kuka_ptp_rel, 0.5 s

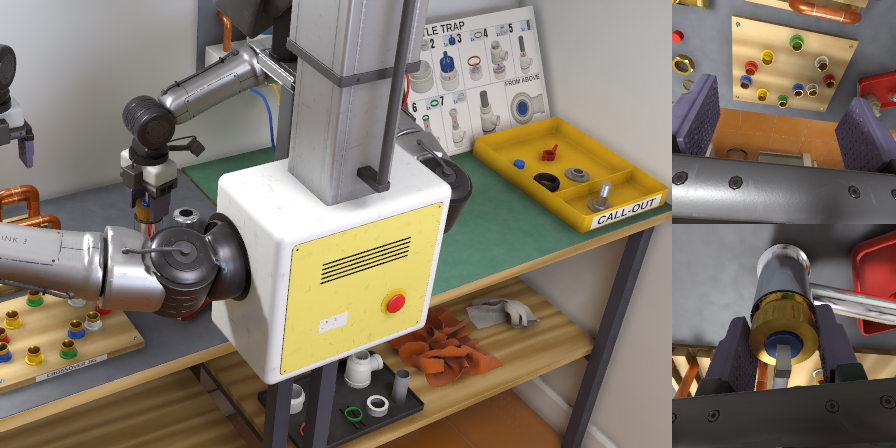R joints 108 3 -110 97 107 -70 162, 438 85 115, 0 0 -100, -96 -28 0, 47. L joints 114 68 -92 113 107 -105 47, 430 360 277, 0 0 -100, 0 -100 0, 94. Torso joints 385. Camera -998 779 1172, 65 -51 -56, -56 -82 11

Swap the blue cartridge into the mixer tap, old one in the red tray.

R: PTP_REL {A1 -1.17, A2 0.38, A3 1.34, A4 -0.05, A5 -1.25, A6 -1.36, A7 -11.10}
R: GRIP(62.0)
